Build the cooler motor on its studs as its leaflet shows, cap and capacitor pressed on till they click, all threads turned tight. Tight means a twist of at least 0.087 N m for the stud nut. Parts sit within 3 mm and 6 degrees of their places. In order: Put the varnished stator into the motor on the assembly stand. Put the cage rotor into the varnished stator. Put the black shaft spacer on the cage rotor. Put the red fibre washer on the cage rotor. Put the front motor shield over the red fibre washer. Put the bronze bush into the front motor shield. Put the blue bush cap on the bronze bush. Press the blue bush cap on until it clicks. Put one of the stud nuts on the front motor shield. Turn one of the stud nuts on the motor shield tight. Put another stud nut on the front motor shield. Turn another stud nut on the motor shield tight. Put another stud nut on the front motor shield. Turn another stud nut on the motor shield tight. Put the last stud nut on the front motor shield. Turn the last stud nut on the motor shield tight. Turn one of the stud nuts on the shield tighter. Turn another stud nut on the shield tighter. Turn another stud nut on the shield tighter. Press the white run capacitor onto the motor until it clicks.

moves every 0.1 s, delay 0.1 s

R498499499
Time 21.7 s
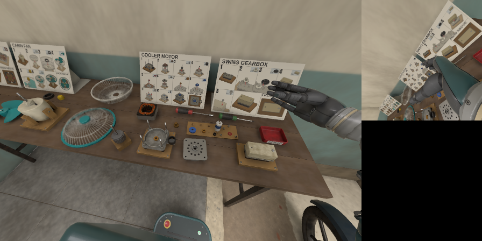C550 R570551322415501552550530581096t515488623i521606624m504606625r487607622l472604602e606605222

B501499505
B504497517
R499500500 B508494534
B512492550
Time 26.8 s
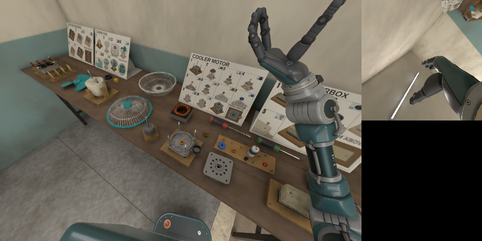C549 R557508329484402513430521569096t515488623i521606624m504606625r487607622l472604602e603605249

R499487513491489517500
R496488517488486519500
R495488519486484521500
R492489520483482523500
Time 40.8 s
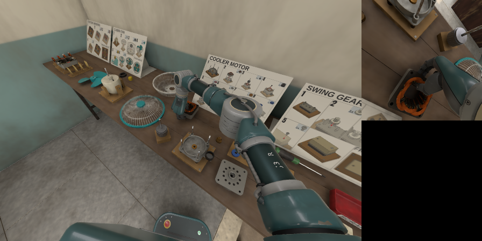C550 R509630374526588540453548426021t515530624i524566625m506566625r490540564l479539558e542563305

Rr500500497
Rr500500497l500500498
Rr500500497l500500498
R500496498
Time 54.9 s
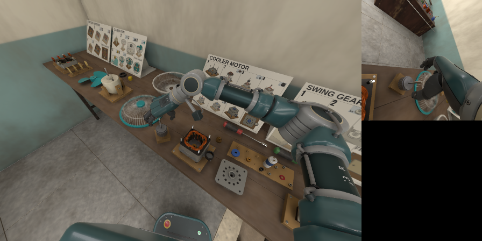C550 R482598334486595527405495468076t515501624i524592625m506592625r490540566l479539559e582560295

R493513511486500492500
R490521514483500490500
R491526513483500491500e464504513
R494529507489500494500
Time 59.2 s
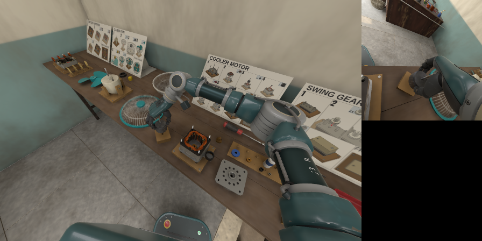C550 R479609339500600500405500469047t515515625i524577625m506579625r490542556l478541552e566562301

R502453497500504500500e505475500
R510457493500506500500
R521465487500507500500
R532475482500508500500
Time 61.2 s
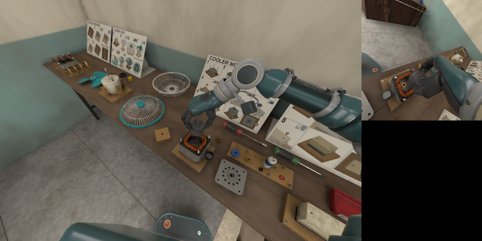C550 R518586318500600500400500503047t515515624i524577625m506579625r490543556l478542551e607550274

hold
R499504498
R499510497
R499514496
R499514497
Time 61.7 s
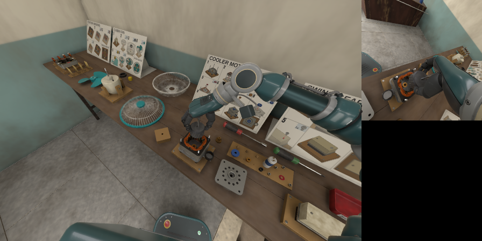C550 R518590317500600499400500503047t515515624i524577625m506579625r490543556l478542551e607551274

R499516498
R499518499501500500500
R499522499
R498523498e501509498
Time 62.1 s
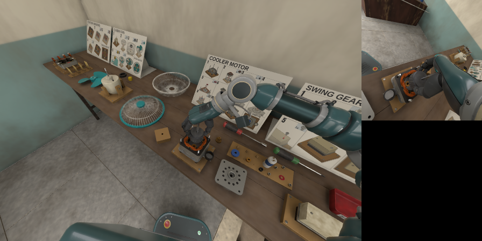C550 R518598317500600500400500503047t515515624i524577625m506579625r490543556l478542551e608555273

R498518499e499506500
R499510499e500505499
R499504499e502503498
Re501501499
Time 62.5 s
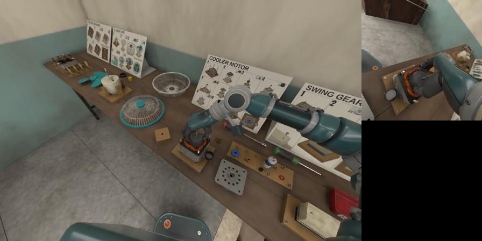C550 R518606317500600500400500503047t515515624i524577625m506579625r490543556l478542551e608558273

hold
hold
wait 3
R498499500
R497500500
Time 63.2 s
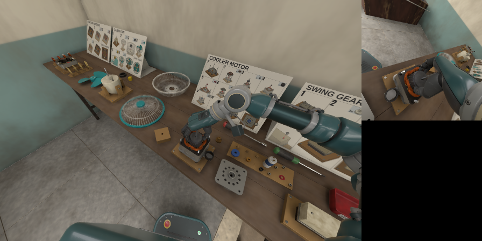C550 R518606317500600500400500503047t515515624i524577625m506579625r490543556l478542551e608558273

R498501500
R498501499
hold
hold
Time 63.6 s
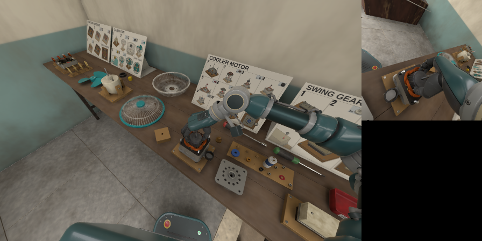C550 R518607317500600500400500503047t515515624i524577625m506579625r490543556l478542551e608559273

hold
R499499499t502520496i499489498m501489497
Rt501500500i500499500m500499500
Rt500499500i500501500m500501500
Rt500499500i500502500m499502500
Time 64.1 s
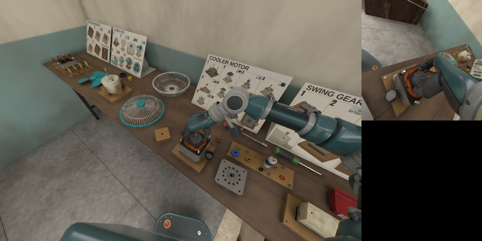C550 R517607317500600500400500503049t515513625i524577625m506579626r490543556l478542551e608559273

R499500499t500499500i500504500m500503500
Rt500498500i500504500m500503500
Rt500492500i500508500m500508500r500498504l500499503
Rt500494500i500505500m500505500
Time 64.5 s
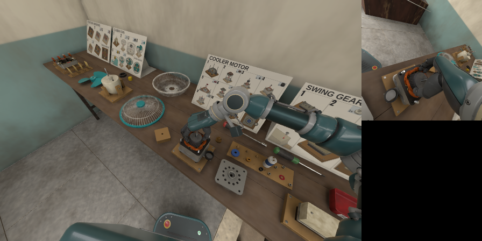C550 R518607317500600500400500503055t515512625i524581625m506582625r490543556l478542551e608559273

Rt500497500m501502500r500498507l501498506
Rr500500504l501499503
Rt500501500r500500504l501498503
Rt500501500l501499503
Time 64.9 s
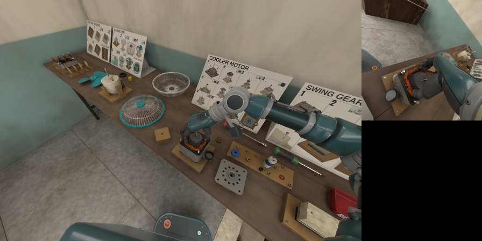C550 R518607317500600500400500503063t515507625i524585625m506586626r490541562l478540556e608559273

Rr500500502
Rr500500502
hold
Rr500499501
R499497499
R499493499
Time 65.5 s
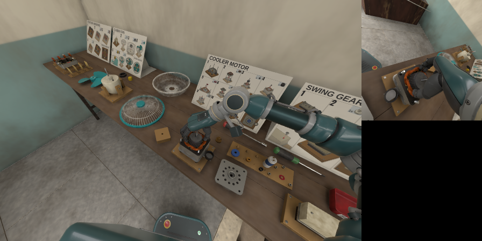C550 R518607317500600500400500503063t515508625i524585625m507586626r490541566l479539559e608559273

R499484499
R499472499
R499467499
R498469499e499484502
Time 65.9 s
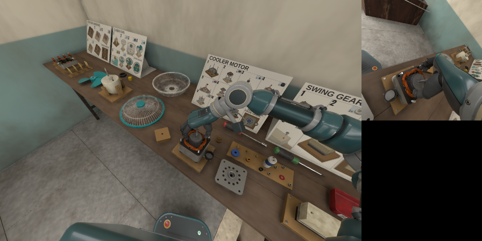C550 R518600317500600500400500503063t515508625i524585625m507586626r490540566l479539559e608557273

R499477499
R499485500
R499493500
hold
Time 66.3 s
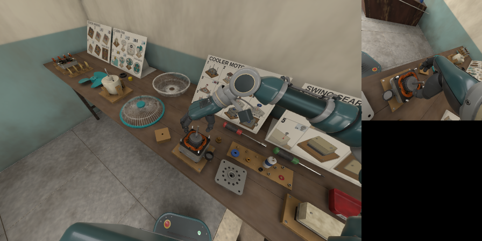C550 R518591317500600500400500503063t515508625i524585625m507586626r490540566l479539559e608552274

hold
hold
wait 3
R502502504t500505500i500494500m500494500
R504505507t500511500i500488500m500489500
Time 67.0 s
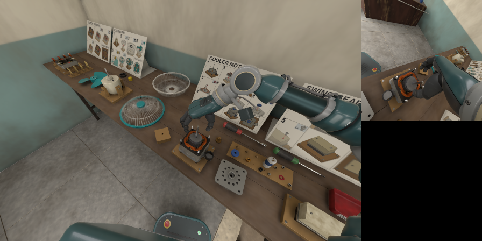C550 R518590318500600500400500503062t515508625i524585625m507586626r490540566l479539559e607552274

R503507506t500511500i500488500m500488500
R501507502t500511500i500489500m500488500
R499504499t500509500i500495500m500494500
Rt500503500i500496500m500496500
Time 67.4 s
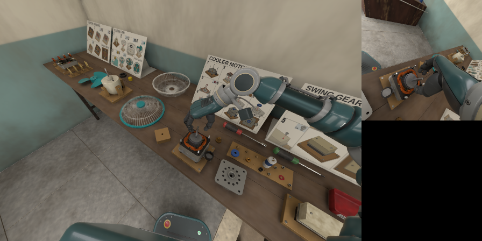C550 R519593320500600500400500503035t515521625i524571625m507571626r490540566l479539559e607553274

Rt500503500
Rt500505499i500496500m500495499
Rt500502500i500498500m500497500
Rt500505500i500495500m500495500
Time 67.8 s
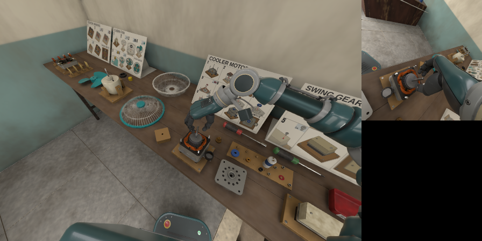C550 R519593320500600500400500503028t515525624i524568625m506568625r490540566l479539559e607554274

Ri500495500m500495500
Rt500505500i500495500m500495500
Rt500505500i500495500m500495500
Rt500505500i500495500m500495500
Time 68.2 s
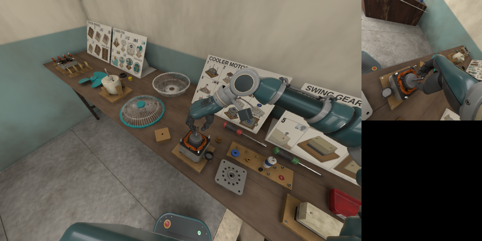C550 R519593320500600500400500503016t515531624i524561625m506561625r490540566l479539559e607554274

Rt500505500i500495500m500495500
Rt500505500i500495500m500494500
Rt500505500i500495500m500500499
Rt500505500i500494500m500501499
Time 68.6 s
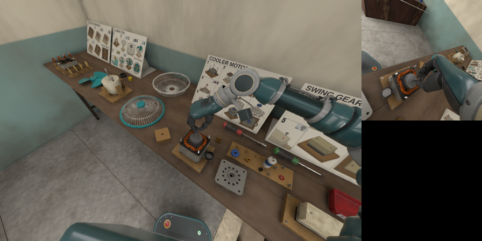C550 R519593320500600500400500503004t515536625i524555626m507556626r490540566l479539559e608554274

Rt500502499i500499499m500497499
Rt500505498i499498498m499493498r500500499l500500499
Rt500506497i499498498m499492497r500500497l500500497
Rt500507497l501500497
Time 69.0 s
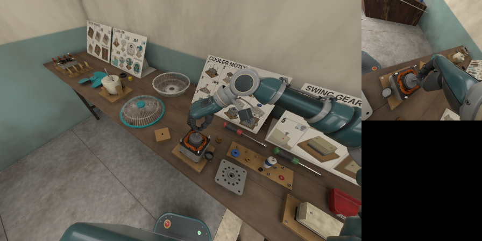C550 R519593320500600500400500503000t516538624i523551624m506556625r490540565l479539559e607554274

Rm500494498r500500497
Rt500507498m500495498r500500497l501501497
R498499497
R497500495r500500497
R496500494r500501497l500500498
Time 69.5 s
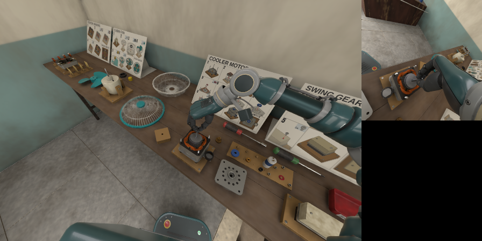C550 R519593319500600500400500503000t516539624i523550624m506555625r490540561l479540554e608554274

R496500494
R496500495
R496501495r500501498l500501499
R497501495
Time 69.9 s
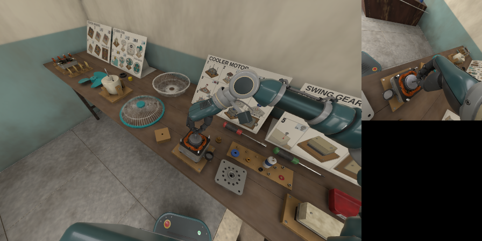C550 R518593317500600500400500503000t516540624i523551624m506555625r490541558l479540553e608554273

R497501495l500501499
Rr500501499l500501499
R499501499
R500502502r499501499
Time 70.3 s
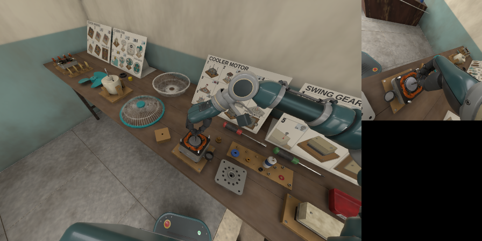C550 R517594316500600500400500503000t515542623i523551624m506551624r490542557l478541551e608554273

R502503505
R501505504t500501499i500500501m500501501
R500507501t501500500r500500501l501500501
R500510500t500501500r500499503l501499502
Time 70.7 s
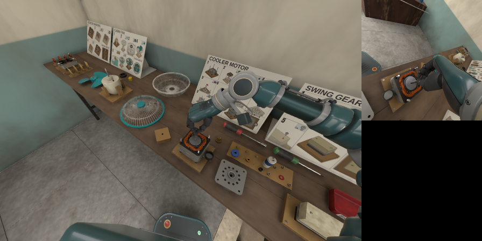C550 R518594318500600500400500503000t515541623i523552625m506550622r489543556l478542551e608554274

R500512500t500501500i500500499l501499503
R500513500t500503499i500499499r500499503
R500514499t500506498i499498499m500503504r500501500
R501513499r500501498l500501499e502501498
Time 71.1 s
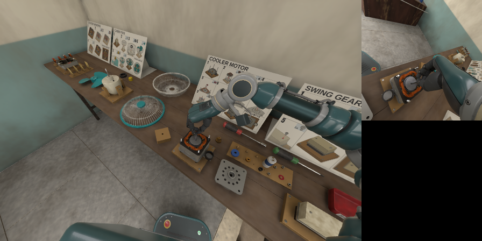C550 R518595318499600501400499503000t517540624i524552625m505546618r490541559l479541554e608555274

Rl500501498e502500498
Rr500501497
hold
hold
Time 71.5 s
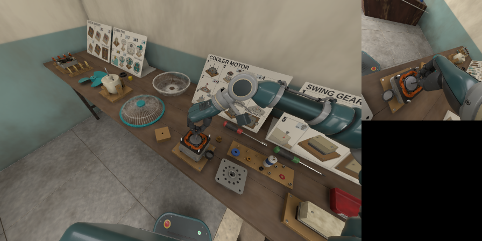C550 R518595318499600502400499503000t518542623i523552625m505541616r490543557l478542552e608553274

Rm501509507l500500499
Rt498501499i500501499m501513508r500499501l500500501
Rt498492501i501509501m501521510l501499504
Rt497484502i501515501m501523510r500497506l501498507
Rt497483502i500515501m501523510r500498508l500499504
Rt499489500m501529511
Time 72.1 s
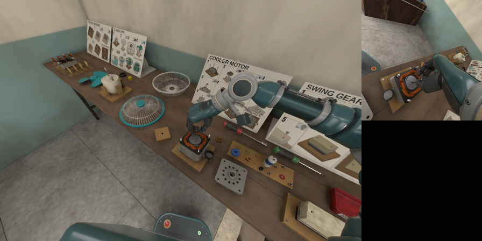C550 R518595318499600501400499503008t516532624i524563626m505546615r490541560l479540556e608553274

Rm501533512r500500504l500500502
Rm501535513
Rm501535512
Rm501536511
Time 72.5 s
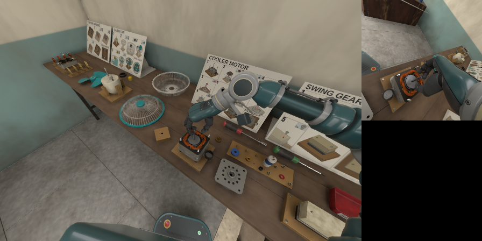C550 R518594319499600502400499504024t515524624i523569626m506558617r490540566l478540559e608553274

Rm501536511l501499501
Rm501537511
Rm501534510
R498499500m500496500
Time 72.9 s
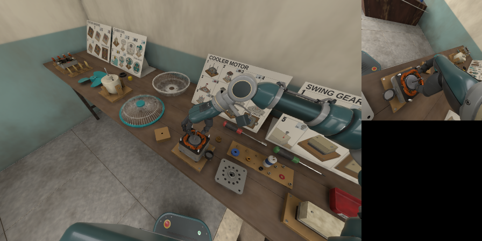C550 R518597318500600500400500503041t515524624i523569626m507592629r490540566l479539560e608553273

R500486498m499478497
R500481497m499477497
R499479498m500487497
R499483499
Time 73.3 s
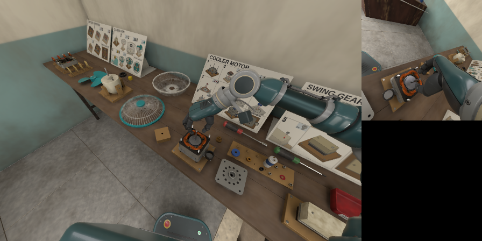C550 R518592317500600500400500503032t515524624i523569626m506573626r490540566l479539560e608552273

R499489500
R499495500
hold
hold
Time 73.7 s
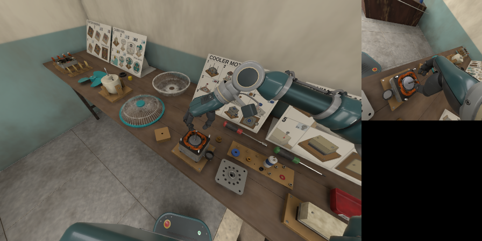C550 R518588318500600500400500503030t515524624i523569626m507570625r490540566l479539560e608550274

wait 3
R508500495504493500500t500499500i500498499
R519500490510485500500t500504499i500496499m500498499r500500499l500500499
R530500486514479499500t500500501i500499500m500499500r500501500l500501500
R535500484515475497500t500501500e519502471
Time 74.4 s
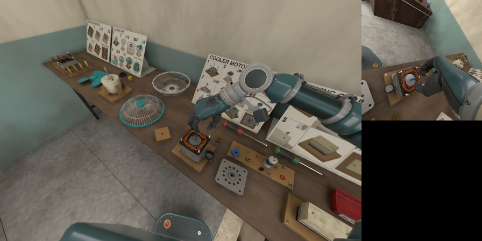C550 R524588315499600510401500489027t515525624i523567625m507569625r490540566l479539559e610551270

R537503484513473495500t500505500i500498500m500497500r500500499l500500499e516499473
R539505484510472493500t500501500i500501500m500499500r500499500l500499500
R541508484506470490500t500499500
R542509484503470488500r500500501
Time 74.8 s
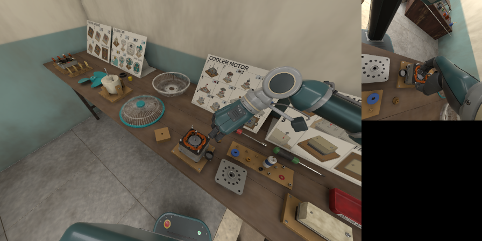C550 R541590309500596527413513452024t515528624i523567625m507567625r490540566l479539559e617553259

R542511484500470487500m500501500
R543514484497471486500
R542518484495471486500e503501493
R542522485494471486500e503500493
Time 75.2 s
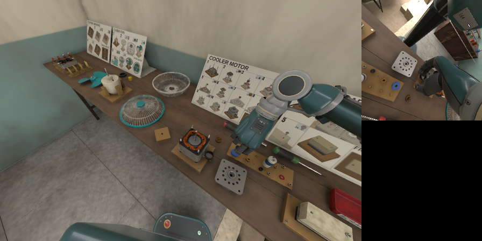C550 R559595302505596527445525420028t515525624i523568625m507568625r490540566l479539560e619553254

R540526486494473487500
R538529486494475488500
R535533487494478491500
R531535488495481493500
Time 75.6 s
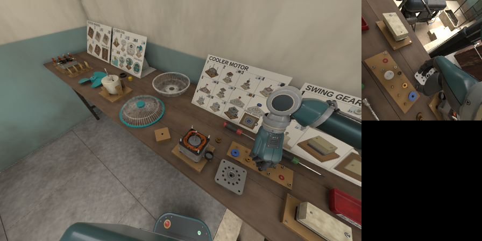C550 R576607296511597522485524404028t515525624i523568625m507568625r490540566l479539560e621555250

R524532490497486495500
R516525493499490496500
R510517496500494498500
R505510497500497499500
